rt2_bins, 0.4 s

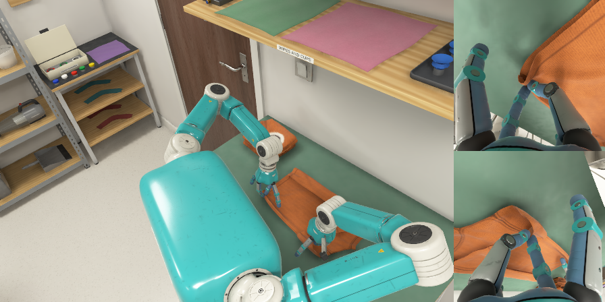R 321 -47 871, -7 27 -96, -20 94 27, 0, tips 0 -8 126, 75 0 122, 0 4 127, -75 0 122. L 293 230 834, -18 -4 -98, 96 21 -18, 0, tips 0 5 124, 75 0 122, 0 -7 125, -76 0 122. Base. Camera -73 -570 1895, 22 70 -68, 90 -42 -14

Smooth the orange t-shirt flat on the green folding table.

0 159 134 139 138 129 131 255 128 128 128 128 128 128 128 128 128 128 128 128 139 130 132 122 149 128 255 128 128 128 128 128 128 128 128 128 128 128 128 128 128 128
